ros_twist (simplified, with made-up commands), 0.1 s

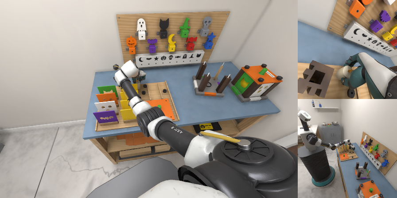R 659 -276 56, 0 0 -100, 67 -74 0, 33, tips 15 21 125, 24 69 126, 6 69 125, -9 40 61, -21 40 55. Base. Head -29 49. Camera 79 -40 642, 55 -31 -77, -48 -88 2

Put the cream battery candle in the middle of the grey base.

twist: {linear: {x: -0.004, y: 0.000, z: 0.029}, angular: {x: 0.00, y: 0.00, z: 0.00}}
gripper: {position: 0.018}
thumb: {thumb_x: 0.000, thumb_y: 0.000, thumb_z: 0.000}
index: {index_x: 0.000, index_y: 0.000, index_z: 0.000}
middle: {middle_x: 0.000, middle_y: 0.000, middle_z: 0.000}
ring: {ring_x: 0.000, ring_y: 0.000, ring_z: 0.000}
little: {little_x: 0.000, little_y: 0.000, little_z: 0.000}
cmd_vel: {linear: {x: 0.000, y: 0.000}, angular: {z: 0.00}}
head: {pan: 0.00, tilt: 0.00}
